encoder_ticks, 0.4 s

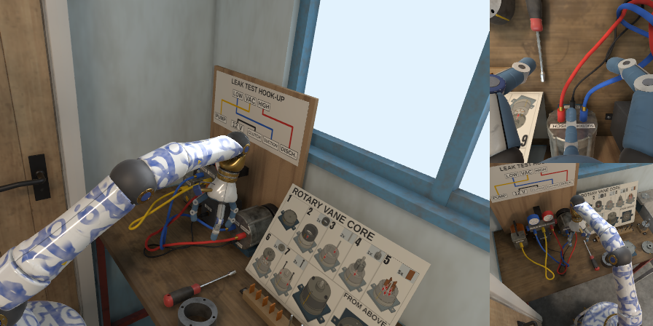R joints 18 48 28 51 -17 99 -46, 590 -52 942, -24 5 -97, 64 76 -12, 103, tips 0 -60 147, 52 30 147, -52 30 147. Torso joints 419. Base. Camera -35 -638 1536, 72 56 -41, 65 -75 10
2256,2594,2367,2626,1855,3169,1526,103,0,-60,147,52,30,147,-52,30,147,419,0,0,2048

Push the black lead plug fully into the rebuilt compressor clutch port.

2261,2596,2365,2663,1856,3132,1530,104,0,-60,147,52,30,147,-52,30,147,419,0,0,2048
